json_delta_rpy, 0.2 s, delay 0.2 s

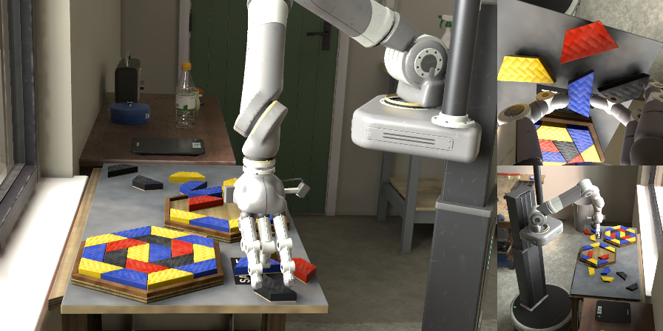R 228 529 877, -3 4 -100, -62 78 5, 33, tips 0 -30 158, 30 114 165, 0 26 160, -30 115 165. Base. Camera -270 1809 1465, 36 -89 -28, -92 -39 5

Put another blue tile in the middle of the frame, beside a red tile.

{"arm": {"position": {"x": 9.3, "y": -16.1, "z": 15.1}, "rotation": {"roll": 0.1, "pitch": -0.1, "yaw": -6.0}, "grip": 0.12, "index": {"index_x": 0.0, "index_y": 5.3, "index_z": -3.3}}}
